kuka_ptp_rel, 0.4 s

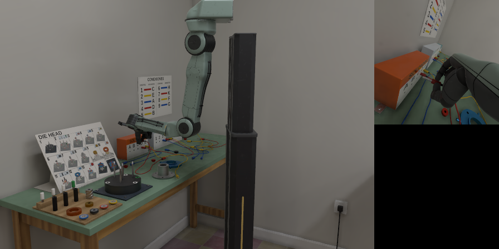R joints 29 3 93 -57 -80 95, 419 -401 117, 10 -42 -90, -44 -83 34, 0, tips 21 41 128, 25 67 131, 8 53 76, -14 51 68. Torso joints 827. Base. Camera 132 1633 586, 1 -98 -18, -100 -1 0

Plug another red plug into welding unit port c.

PTP_REL {A1 7.64, A2 0.53, A3 -9.19, A4 -0.80, A5 11.11, A6 3.32}
